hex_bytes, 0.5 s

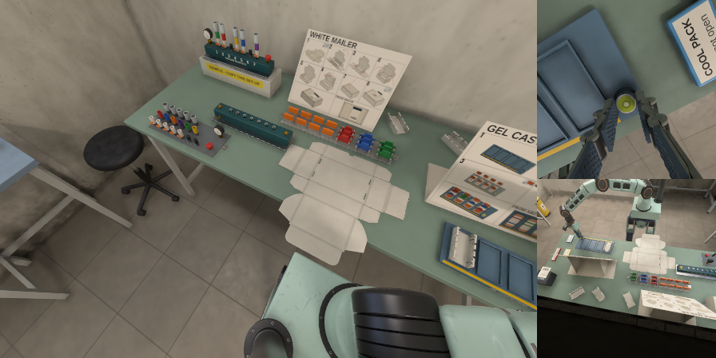R 846 655 -41, -1 100 0, 72 0 -69, 27. Base. Camera 701, 0 86 51, 100 0 0

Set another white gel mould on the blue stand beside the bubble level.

7FF7FD7D7800800800BB9800800800
